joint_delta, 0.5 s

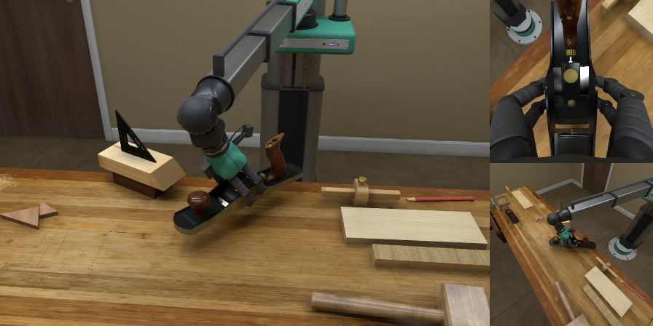R joints 11 297 304 15 -112 -54, 1032 -133 83, -33 32 -89, 70 72 0, 62, tips 18 -39 146, 18 39 147, -18 39 147, -18 -39 147. Torso joints 854. Camera 1891 -57 685, -85 -7 -53, -8 100 0

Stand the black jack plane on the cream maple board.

R496499499521511553485t500525494i500461488m500461488r500539488 T502
